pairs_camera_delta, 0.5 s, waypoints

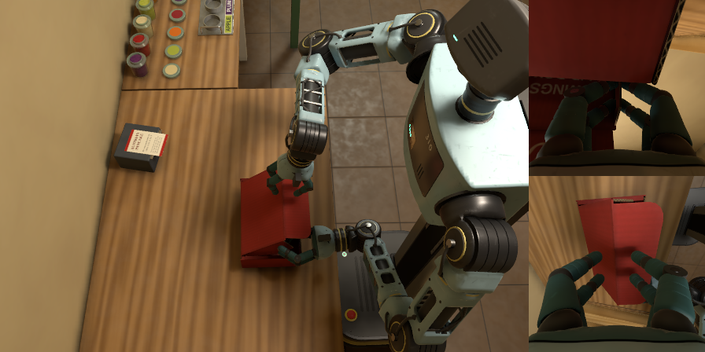R 55 23 1237, -18 48 86, 98 9 15, 37, tips 19 -27 131, 19 27 131, -19 27 131, -19 -27 131. L 44 182 1263, -99 12 0, 11 92 -37, 0, tips 18 9 128, 19 -4 127, -19 -6 128, -19 7 128. Base. Camera 2184, -3 -46 -89

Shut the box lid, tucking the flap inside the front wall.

R: position x=+14 y=+38 z=+12 rotation rx=+1.5 ry=+0.2 rz=-2.0 grip=+1 thumb thumb_x=+0 thumb_y=+0 thumb_z=+0 index index_x=+0 index_y=+0 index_z=+0 middle middle_x=+0 middle_y=+0 middle_z=+0 ring ring_x=+0 ring_y=+0 ring_z=+0 | L: position x=+1 y=+0 z=-1 rotation rx=+0.1 ry=-0.4 rz=+0.2 thumb thumb_x=+0 thumb_y=-15 thumb_z=-8 index index_x=+1 index_y=+20 index_z=-13 middle middle_x=+1 middle_y=+25 middle_z=-18 ring ring_x=+1 ring_y=-26 ring_z=-20 | base forward=+0 left=+0 turn_left=+0.0
